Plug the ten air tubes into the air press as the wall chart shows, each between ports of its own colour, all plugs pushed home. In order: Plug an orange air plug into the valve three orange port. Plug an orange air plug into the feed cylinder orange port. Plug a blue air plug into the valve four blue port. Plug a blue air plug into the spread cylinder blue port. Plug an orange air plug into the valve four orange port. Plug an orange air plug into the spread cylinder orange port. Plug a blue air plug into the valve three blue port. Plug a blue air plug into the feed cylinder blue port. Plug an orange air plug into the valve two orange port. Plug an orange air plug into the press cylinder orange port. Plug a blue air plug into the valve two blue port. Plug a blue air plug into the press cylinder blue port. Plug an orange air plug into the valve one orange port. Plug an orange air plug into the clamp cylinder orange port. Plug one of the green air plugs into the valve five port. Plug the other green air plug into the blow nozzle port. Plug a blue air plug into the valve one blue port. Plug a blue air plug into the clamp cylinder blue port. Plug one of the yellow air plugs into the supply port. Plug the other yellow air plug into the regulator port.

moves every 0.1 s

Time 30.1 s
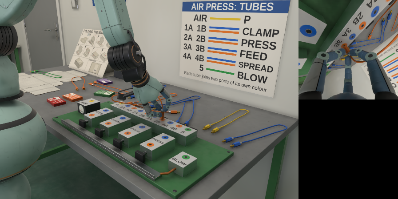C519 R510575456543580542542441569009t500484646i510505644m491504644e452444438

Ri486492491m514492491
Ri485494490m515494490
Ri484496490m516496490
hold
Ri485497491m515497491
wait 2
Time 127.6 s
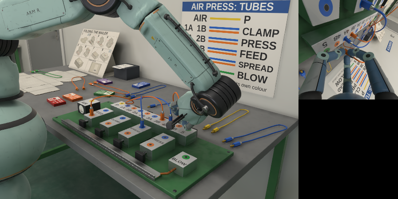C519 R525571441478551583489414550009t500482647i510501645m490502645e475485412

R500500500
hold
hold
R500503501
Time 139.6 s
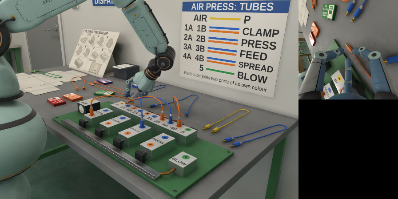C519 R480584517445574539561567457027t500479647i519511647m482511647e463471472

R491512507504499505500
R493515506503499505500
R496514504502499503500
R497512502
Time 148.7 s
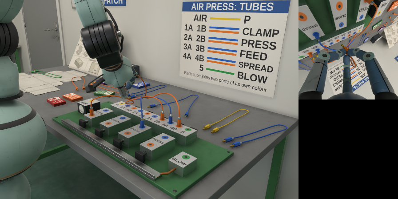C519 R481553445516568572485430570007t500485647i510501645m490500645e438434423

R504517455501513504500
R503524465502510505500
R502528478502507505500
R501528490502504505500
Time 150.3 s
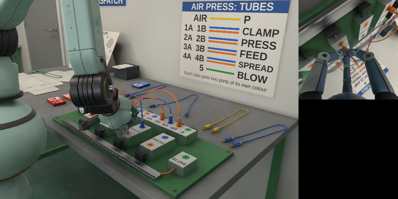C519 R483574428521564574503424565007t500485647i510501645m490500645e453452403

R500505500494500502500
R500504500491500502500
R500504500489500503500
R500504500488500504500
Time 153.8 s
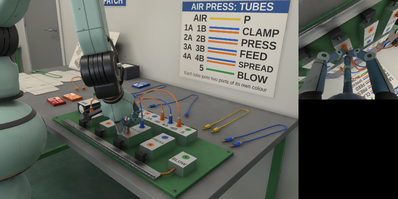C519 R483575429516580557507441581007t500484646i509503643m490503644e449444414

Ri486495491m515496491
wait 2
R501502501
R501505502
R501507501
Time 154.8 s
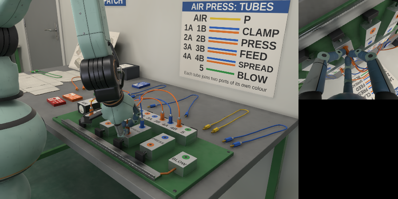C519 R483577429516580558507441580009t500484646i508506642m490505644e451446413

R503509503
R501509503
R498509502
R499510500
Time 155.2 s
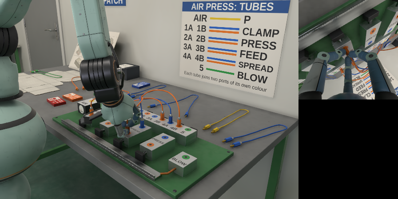C519 R483578429517580558507441580009t500484646i508506642m489506644e451446413

R501509499
hold
hold
R501503500t500494500i508501504m496502502
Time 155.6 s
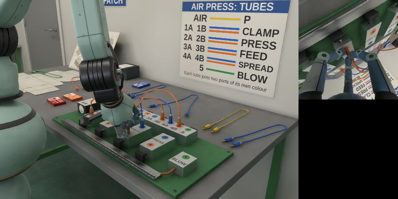C519 R483578429517580558507441580010t500484646i508508642m489507644e451446412

R501498500i514504505m490505503
R500498500t500495500i516505505m489506503
R500498500500500500500m491504502
R499497499i502501501m498501501
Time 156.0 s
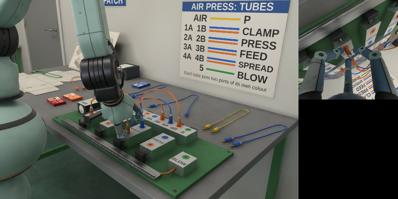C519 R483577429516580557507441580030t500479646i522511647m480512647e450446413

R499495497i497499499m501499500
R498488492m502499500
R497481487i497499499
R495478485
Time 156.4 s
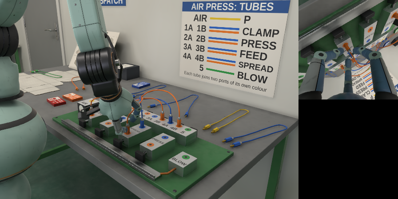C519 R482572425517580557507441580028t500479646i520511646m481511647e446442413

R496479487i499500500
R498487492
hold
hold
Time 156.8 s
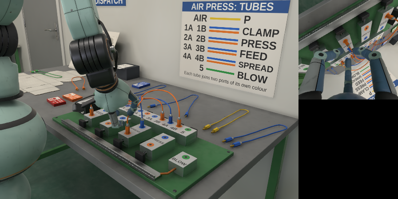C519 R481566421517580557507441580027t500479646i519510646m481511647e442438412

hold
hold
Rt500491503i507505503m493504503
Rt500476506i524514506m476514506
Rt500455504i540523503m460523503
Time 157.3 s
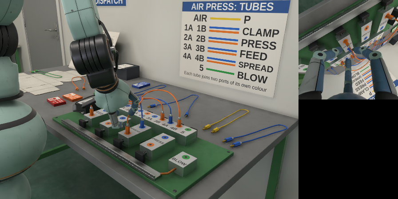C519 R481566422516580557507441580043t500470649i525515649m474515650e442438412

Rt500449498i543525498m456525497
Rt500465495i533519494m467519494
Rt500479495
Rt500491497
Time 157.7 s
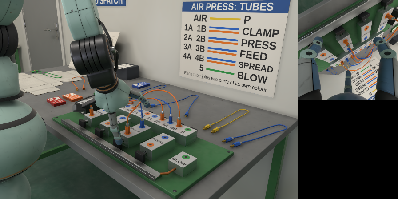C519 R481566422516580557507441580142t500421648i568539647m431540648e442438412

Ri503502499
hold
R500494500t500512500i490494500m509495500
R500480500t500514500m510494500
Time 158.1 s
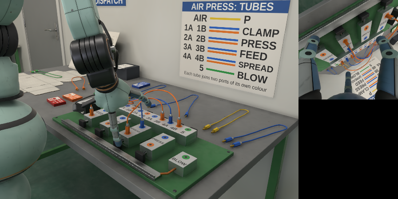C519 R481565421516580557507441580142t500418647i569540647m430540647e441438413

R500470500i490494500m510495500
R500467500t500508499i491495499m509495499
R510475500498500497500t500506500i490494500m509495500
R530490500495499491500t500506500i490494500m509495500
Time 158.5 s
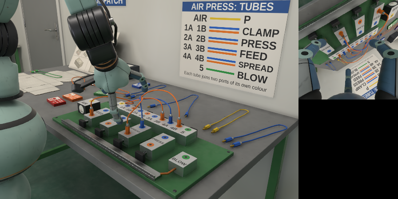C519 R483552421518581556506442581114t500433646i555532646m444532647e432431418

R544500501492499486500t500506500i489494500m510494500
R548501502490500485500t500507500i490494500m510494500
R547500502490500485500t500508500i490494500m510494500
R544499502490500486500t500508500i489494497m510494499
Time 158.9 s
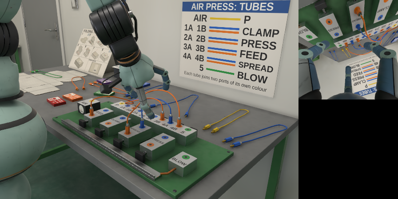C519 R503552422534582545494454588091t500441647i544525647m455526647e436432422

R545497503489501486500t500508500i490494493m510494495
R545495505488501486500t500508500i490494490m510494491
R545494507488501486500t500509500i489494489m512493487
R545493508487502487500t500512495i490494492m510494490
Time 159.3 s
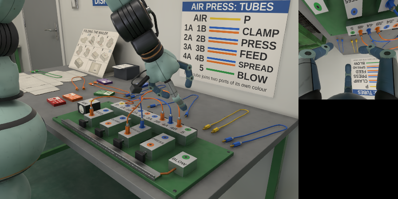C519 R523550424551580531487471595064t500451647i530517637m468518639e439434427

R544493510486503488500t500512492i490495496m510494494
R542492513486503489500t500512489i492495498m509495498
R539491517485504491500t500512490i495497499m505497499
R537491523484505493500t500510494i496498500m505498500
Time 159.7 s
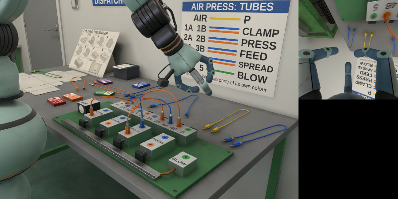C519 R542546429564576512488494599038t500467636i520512633m479512633e443436435

R529493526486504496500t500508497i498499500
R516496524489503499500t500505499m502499500
R508498520492502500500t500505499
R505499519494502502500t500504500
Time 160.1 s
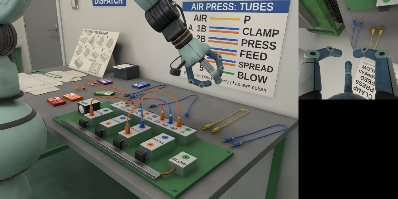C519 R550544439566575496493511599029t500475633i519511633m481511633e445438443

R505499520494502502500t500503500
R502501527494501505500t500502500
R495504540493500509500
R487507547494500511500
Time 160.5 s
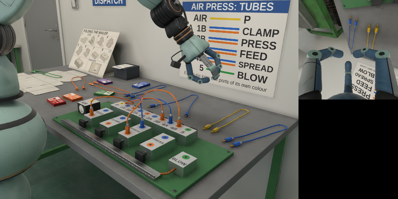C519 R550545451560579488493520598027t500478633i518511633m481511633e446441451

R482508548496499512500
R479508545497497512500
R476508544498496513500
R474507543500496513500
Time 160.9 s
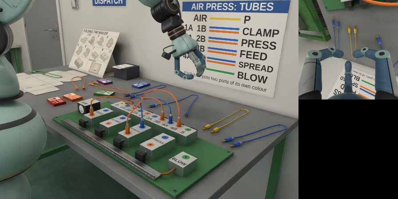C519 R540549472544588485486523596027t500479633i518511633m481511633e445443460

R474506541501495513500
R474505540501494512500
R473505538502494512500
R472503536502494512500
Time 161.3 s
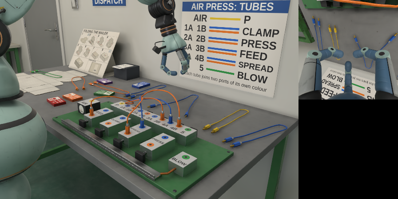C519 R528551490528595490474518595027t500479633i518511633m481511633e444444466

R471502536502494512500
R470501537503493512500
R468501538504493512500
R468499536504493512500
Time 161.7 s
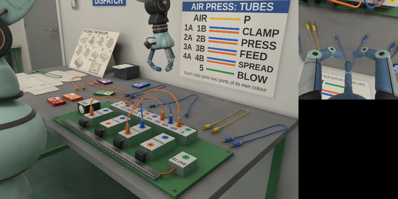C519 R513552507512599495462509592027t500479633i518511633m481511633e442446472

R470498532504492511500
R478505523503494508500
R490518510
R499527502
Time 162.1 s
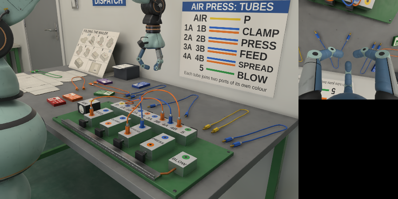C519 R503555518501600499453501589027t500479633i518511633m481511633e442448476

R501529499
R501530499
R500529499
R500528499
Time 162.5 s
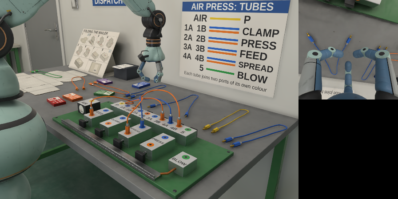C519 R504568518500600499454501589027t500479633i518511633m481511633e446454479

R500528500
R500529500
R500529500
R500522500
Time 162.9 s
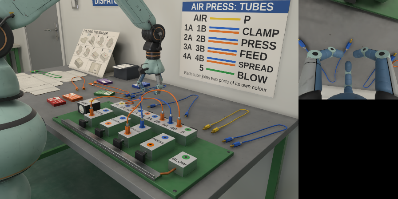C519 R504581518500600500454501589027t500479633i518511633m481511633e450461482

hold
R500501500
hold
hold
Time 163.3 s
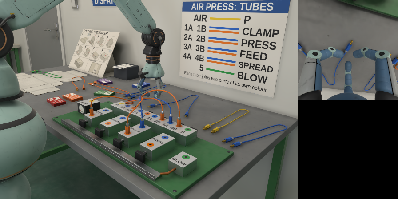C519 R504584518500600500454500589027t500479633i518511633m481511633e451462482

R499510501500499500500
R498519501500497500500
R498520501500497500500
R499517501500498500500
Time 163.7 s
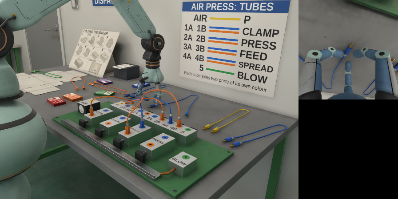C519 R503590518500600500451501587027t500479633i518511633m481511633e452466484

R499515501
R499513501501499500500
R499511500
R500508499500500500500
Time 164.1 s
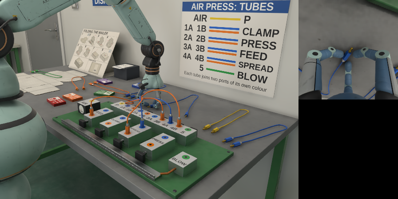C519 R503596518500600500450500586027t500479633i518511633m481511633e454469485

R500504500
hold
hold
Rt500504500i496498500m504498500
hold
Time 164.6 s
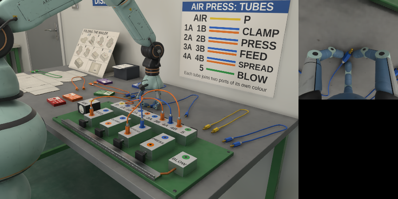C519 R503596518500600500450500586026t500479632i518510632m482511632e454470485

Rt500504500
Rt500504500i496498500m504498500
Rt500499500i501500500m504498500
Rt500500499i499499499m501499499
Rt500503497i495497496m505497496
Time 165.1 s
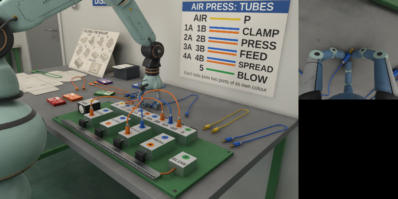C519 R503596518500600500450500586019t500482632i516509632m486508632e454470485

Rt500507496i490495494m508495494
Rt500507496i490494494m509494494
Rt500506497i495496497m506495496
Rt500505498i501497501m503495498
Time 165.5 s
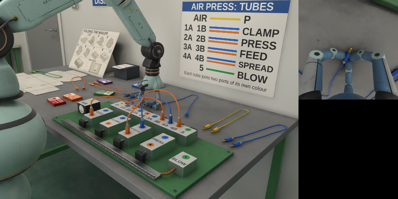C519 R503597518500600500450500586012t500483631i509507629m489508630e454470485

hold
Rt500506497m503494497
Rt500507496i499496499m505493495
R500497500t500508496i499495499m506492495
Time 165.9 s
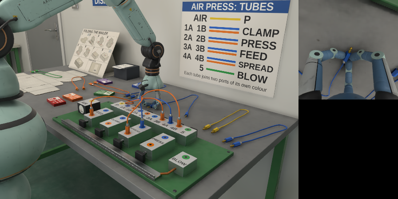C519 R503597518500600500450500586012t500483632i509507629m489508631e454470485

R500493500
R500489500t500506496i500495499m503493496
R498486500t500506497i502497500m501494497
R493479503500501500500
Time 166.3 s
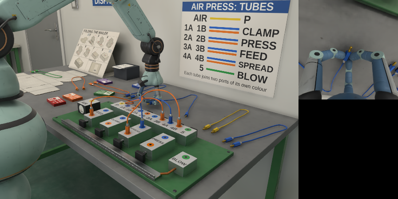C519 R502591518500600500450500587012t500483632i510507630m490508631e453467484

R485473508500502500500t500506496i502497500
R475469513500504500500i502497500m500494497
R467468516500505500500t500504497i503499501m498496499
R462470518500505501500
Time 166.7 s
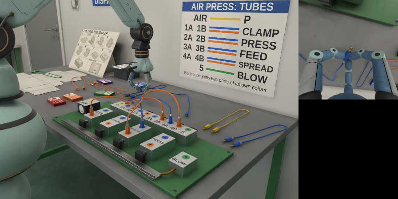C519 R490577524501600500455500590013t500484631i512507631m488507631e444456484

R460472519500505501500t500504498i503498501
R459474520500506501500i501497499m500497499
R458475521499506501500
R458476521499506500500
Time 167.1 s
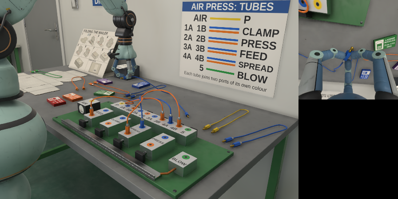C519 R471566533500600500464500593014t500484631i513507632m488507631e431446485

R458476521500507500500
R458477520500507501500m500498499
R458477521500507501500
R458476521500506501500
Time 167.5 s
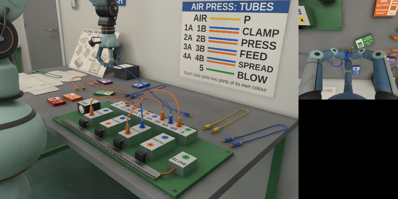C519 R453555543501600500474501597014t500484631i513507632m488507631e419439484

R458477520500506501500
R456479519500507501500
R455483518500507501500
R455495511501507500500
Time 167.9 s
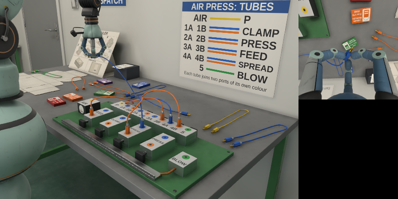C519 R433547550501600500484500599014t500484631i513508632m488507631e410435484

R458509502501507500500
R475526489500506501500
R493539479500506501500
R505545475500506501500
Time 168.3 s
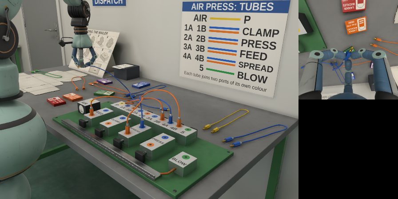C519 R424560545500600500494500600014t500484631i513508632m488507631e407436485

R508545474500506501500
R509544475500506500500t500501500i497498498m502499499
R508543478500505500500
R507538482500504500500
